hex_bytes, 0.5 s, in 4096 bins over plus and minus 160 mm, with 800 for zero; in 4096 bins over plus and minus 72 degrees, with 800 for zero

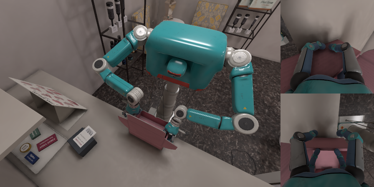R -48 750 415, -12 99 2, 95 11 28, 64, tips 0 -40 123, 40 0 123, 0 38 121, -39 0 122. L 170 819 273, -34 81 -48, 35 -37 -86, 16, tips 0 14 121, 15 0 121, 0 -16 122, -16 0 122. Base. Camera 1696, 1 79 62, 100 -1 0

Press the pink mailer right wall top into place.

7DC87B66E7E980288597A80086C7FF7988007FF8007947E886080080178F87878A7E47DF8145FD8009AF82499B80082080064A817603800800800800800
